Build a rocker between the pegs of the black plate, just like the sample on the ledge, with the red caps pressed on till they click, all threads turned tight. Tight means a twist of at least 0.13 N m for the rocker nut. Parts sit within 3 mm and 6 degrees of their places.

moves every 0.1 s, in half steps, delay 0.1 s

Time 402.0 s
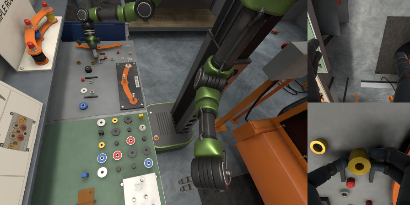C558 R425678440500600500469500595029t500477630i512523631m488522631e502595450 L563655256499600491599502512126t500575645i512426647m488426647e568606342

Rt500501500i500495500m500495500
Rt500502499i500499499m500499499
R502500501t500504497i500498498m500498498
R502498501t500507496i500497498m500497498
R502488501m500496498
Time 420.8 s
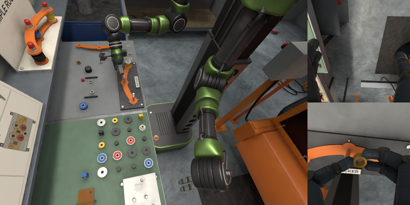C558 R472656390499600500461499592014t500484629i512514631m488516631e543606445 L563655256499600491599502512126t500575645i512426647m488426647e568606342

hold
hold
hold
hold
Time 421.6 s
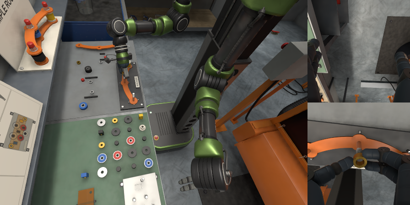C558 R477657386499600501461499592014t500484629i512514631m488516631e545606446 L563655256499600491599502512126t500575645i512426647m488426647e568606341

R502510501
R501510502
R501512502
R501518502
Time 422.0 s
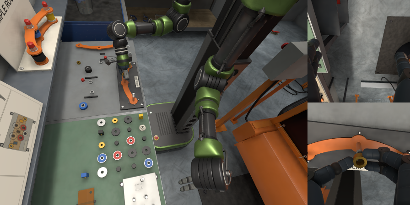C558 R477659386499600503461497592014t500484629i512514631m488516631e545606446 L563655256499600491599502512126t500575645i512426647m488426647e568606341

R504524501
R502540501
R502556501
R501564502
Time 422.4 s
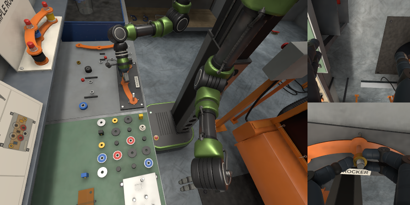C558 R477664386499600503461497592014t500484629i512514631m488516631e545606446 L563655256499600491599502512126t500575645i512426647m488426647e568606341

R503560503500500500500t500502499m500497499
R501540502t500501500i500499500m500499500
Rt500499500i500501500m500501500
R502504501t500498500i500502500m500502500
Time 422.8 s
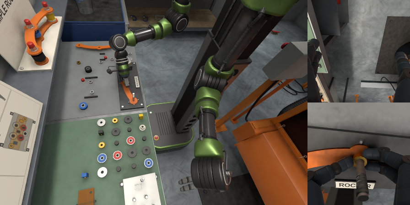C558 R477674386499600503461497592014t500484629i512514631m488516631e544606445 L563655256499600491599502512126t500575645i512426647m488426647e568606341

Rt500496500i500504500m500504500
Rt500495500i500505500m500505500
Rt500494501i500505500
Rt500494501
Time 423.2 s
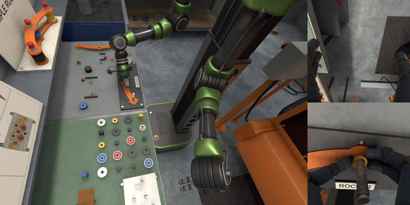C558 R477674386499600503461497592022t500481628i512519631m488521631e544606445 L563655256499600491599502512126t500575645i512426647m488426647e568606341

Rt500494502
Rm500500499
hold
hold
R501466502
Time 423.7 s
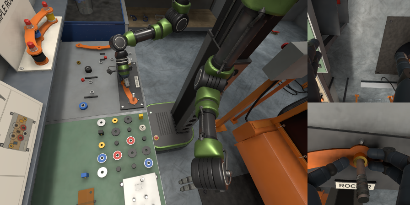C558 R477674386499600503461497592028t500477629i512521631m488522630e544606445 L563655256499600491599502512126t500575645i512426647m488426647e568606341

R502432501t500492501i500505499m500505500
R495404494500504500500t500491500i500510500m500510500
R487406488500508500500t500494499
R463440468500522500500i500506500
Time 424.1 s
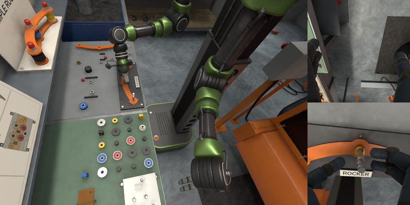C558 R477662386499600503462497593042t500468630i512527631m488528631e544606445 L563655256499600491599502512126t500575645i512426647m488426647e568606341

R440480449500538500500m500502500
R420510433498550499500
R408520423498558499500
R403524417498562501500
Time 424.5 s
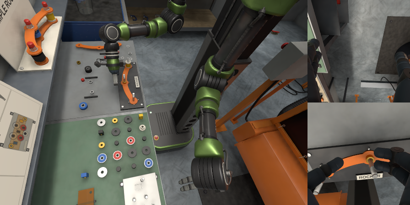C558 R465659376500600503485497599047t500467629i512531631m488531630e536605440 L563655256499600491599502512126t500575645i512426647m488426647e568606341

R402524415498562501500
R402524415497562503500
R401522417497562503500
R407522421497560503500
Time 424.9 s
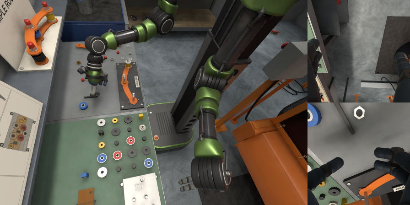C558 R447663360502600502524497597047t500467629i512531631m488531630e522601429 L563655256499600491599502512126t500575645i512426647m488426647e568606342

R413520427497554503500
R426518439497546503500
R441512452498536506500
R467506471499522504500
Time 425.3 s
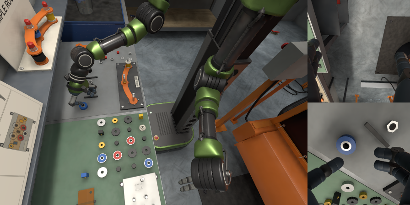C558 R433667348502600501552498586047t500467629i512531631m488531630e508592416 L563655256499600491599502512126t500575645i512426647m488426647e568606342

R486502490
hold
hold
hold
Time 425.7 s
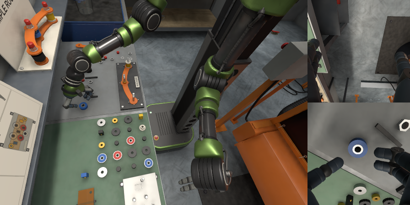C558 R429668345501600500560499580047t500467629i512531631m488531630e503588411 L563655256499600491599502512126t500575645i512426647m488426647e568606342

R499516502499502502500
R498534501
R498540501
R499538502
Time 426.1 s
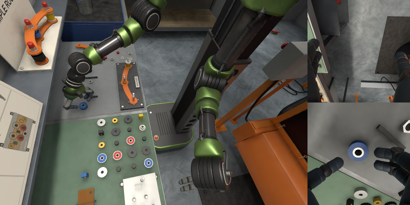C558 R428672344500600500560500580047t500467629i512531631m488531630e502587411 L563655256499600491599502512126t500575645i512426647m488426647e568606342

R501532502
R501528502t500504500i500496500m500496500
R501516502t500505500i500495500m500495500
R501508502i500495500m500495500
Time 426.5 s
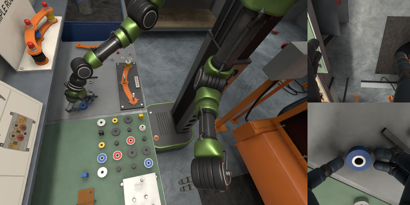C558 R428678344500600500560500580043t500469629i512530631m488530630e499584408 L563655256499600491599502512126t500575645i512426647m488426647e568606342

R503502503t500505500i500495500m500495500
Rt500505500i500495500m500495500
Rt500499500i500495500m500495500
Rt500501500i500499500m500499500
Rt500504499i500499499m500498499
